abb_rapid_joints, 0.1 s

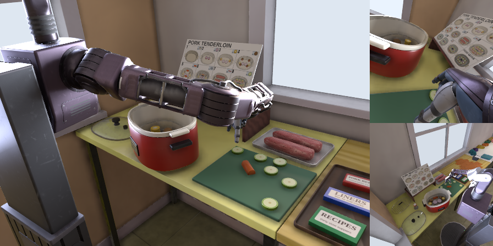R joints 39 74 -52 83 116 -59 -48, 435 -352 142, -18 17 -97, 72 70 -1, 54, tips 12 -6 105, 12 84 105, 5 36 62, -8 34 55, -18 33 50. Torso joints 802. Base. Camera -389 -758 628, 73 54 -43, 56 -82 -8
MoveAbsJ [39.1,73.8,-52.3,82.7,115.9,-59.1,-48.2], vmax, fine, tool0;
g_MoveTo 53.7;
Set_thumb [12.3,-6.0,104.6];
Set_index [12.3,84.4,105.3];
Set_middle [5.4,36.1,62.0];
Set_ring [-8.2,33.7,55.4];
Set_little [-17.7,32.7,49.7];
Set_torso [801.6];
Set_base [0.0,0.0,0.0];

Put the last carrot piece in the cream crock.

MoveAbsJ [40.2,69.4,-55.5,66.3,121.4,-63.4,-61.1], vmax, fine, tool0;
g_MoveTo 54.2;
Set_thumb [12.8,-5.6,104.5];
Set_index [12.3,83.8,105.4];
Set_middle [5.5,36.1,62.1];
Set_ring [-8.2,33.8,55.4];
Set_little [-17.4,32.6,49.8];
